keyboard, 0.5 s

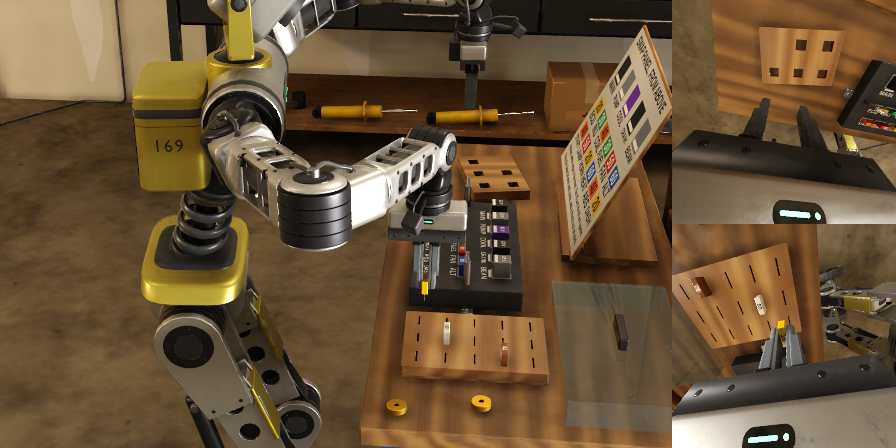R 129 807 1394, 0 100 -1, -99 0 10, 8. L 257 745 1986, 0 100 0, -11 0 -99, 39. Base. Camera 913, 0 46 89, 100 0 0

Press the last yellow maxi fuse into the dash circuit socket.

R> d24 f5 w119 x8
